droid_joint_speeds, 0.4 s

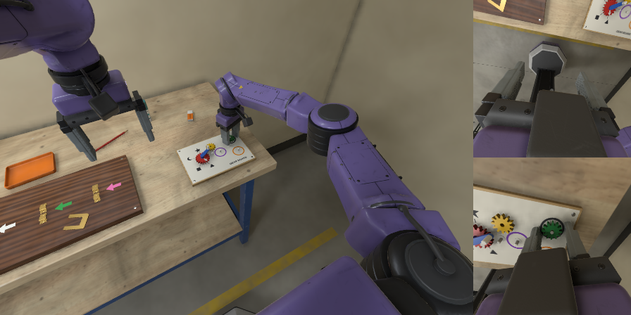R joints 86 32 82 50 66 95 147, 653 -301 25, 0 0 -100, 38 -93 0, 44. L joints 156 -4 36 81 16 -92 64, 478 14 312, 0 0 -100, 0 -100 0, 94. Torso joints 750. Camera 118 -37 612, 57 -31 -76, -48 -88 0

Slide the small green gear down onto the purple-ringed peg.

[0.00, 0.01, 0.00, 0.02, 0.00, 0.00, 0.01, 1.00, 0.00, 0.00, 0.00, 0.00, 0.00, 0.00, 0.00, 0.00, 0.000]
